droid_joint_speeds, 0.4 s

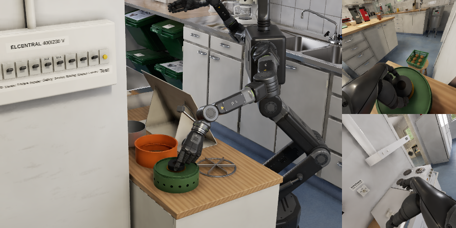R joints 32 76 19 121 -103 65 -84, 448 -347 1264, 60 73 -33, 78 -62 5, 96, tips 15 -12 123, 21 106 124, 4 106 125, -13 107 122, -28 104 102. L joints 56 84 -67 56 68 -38 80, 430 804 881, 46 -5 -89, -9 -100 1, 39, tips 16 -10 124, 15 -83 125, 6 -45 62, -10 -43 56, -22 -42 51. Torso joints 263. Base. Camera 416 2568 1782, 2 -93 -37, -100 -3 1

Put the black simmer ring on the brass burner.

[0.00, 0.00, 0.01, 0.00, 0.00, 0.00, 0.00, 0.00, 0.000, 0.000, 0.000, 0.000, 0.000, 0.000, 0.000, 0.000, 0.000, 0.000, 0.000, 0.000, 0.000, 0.000, 0.000, 0.00, 0.00, 0.00, 0.00, 0.00, 0.00, 0.00, 0.55, 0.001, 0.040, 0.002, -0.002, -0.041, 0.002, 0.000, 0.000, 0.000, 0.000, 0.000, 0.000, 0.000, 0.000, 0.000, 0.000, 0.000, 0.000, 0.000]
